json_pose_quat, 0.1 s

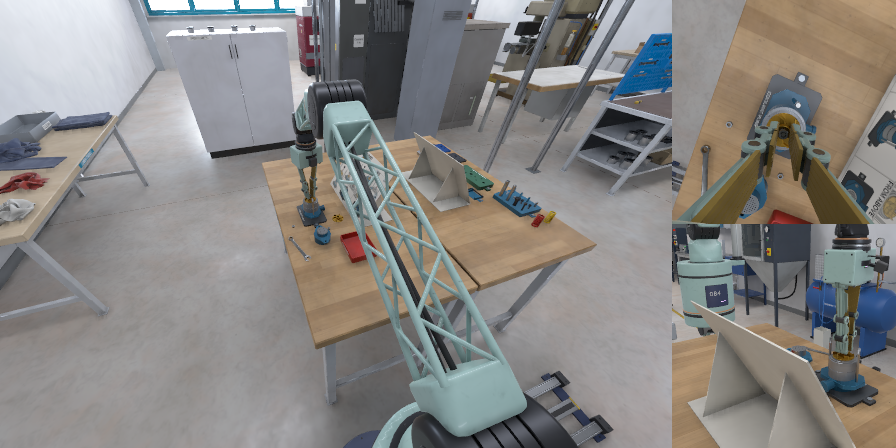R 1081 -48 136, 0 0 -100, 27 -96 0, 18. Camera 59 182 858, 70 -25 -66, -34 -94 0
{"arm": {"position": [1.081, -0.048, 0.136], "rotation": [0.001, -0.991, -0.136, 0.001], "gripper": 0.018}}

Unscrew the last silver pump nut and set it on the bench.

{"arm": {"position": [1.081, -0.048, 0.135], "rotation": [0.001, -0.993, -0.122, 0.001]}}
